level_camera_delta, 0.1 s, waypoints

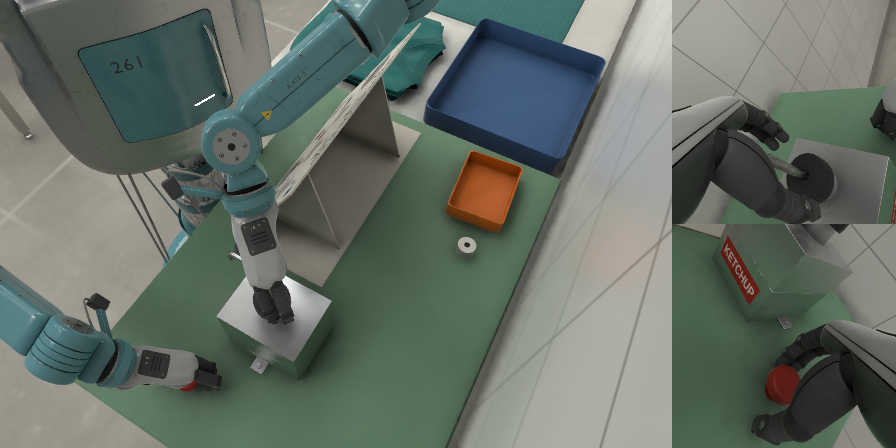R -245 825 209, 0 100 0, 100 0 -5, 58, tips 16 11 124, 24 83 125, 7 85 125. L -100 653 292, 0 100 0, -39 -1 92, 72, tips 15 -4 125, 21 -90 126, 4 -90 125. Base. Camera 840, 0 85 52, 100 1 0

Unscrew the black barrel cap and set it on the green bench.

R500497500500499500501t500500500i499500500m500500500 L500503500500500500502t500502500i500499500m500499500 B501500500
